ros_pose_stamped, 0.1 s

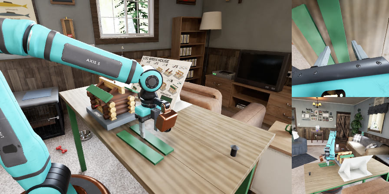R 435 -195 35, 0 0 -100, 100 -1 0, 63. Camera 77 -614 405, 59 72 -37, 77 -64 -2
pose: {position: {x: 0.4354, y: -0.1945, z: 0.0351}, orientation: {x: -0.712, y: -0.702, z: 0.000, w: 0.000}}
gripper: {position: 0.0630}

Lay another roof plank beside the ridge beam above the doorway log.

pose: {position: {x: 0.4336, y: -0.1937, z: 0.0242}, orientation: {x: -0.712, y: -0.702, z: 0.000, w: 0.000}}
gripper: {position: 0.0590}
